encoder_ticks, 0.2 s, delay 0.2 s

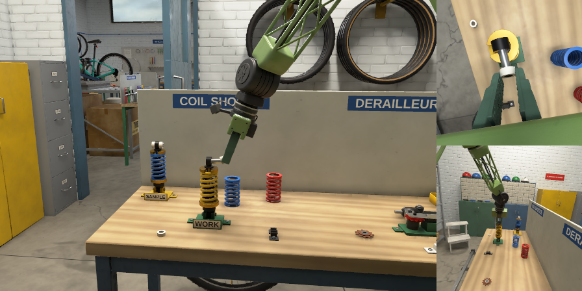R joints -7 24 116 27 25 -57, 769 138 180, 25 23 -94, 67 -75 0, 20. Torso joints 559. Base. Camera 86 773 429, 73 -65 -21, -67 -75 0
1965,2321,3371,2351,2338,1396,20,559,0,0,2048

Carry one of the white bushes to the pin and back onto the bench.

1969,2320,3381,2415,2322,1334,10,559,0,0,2048
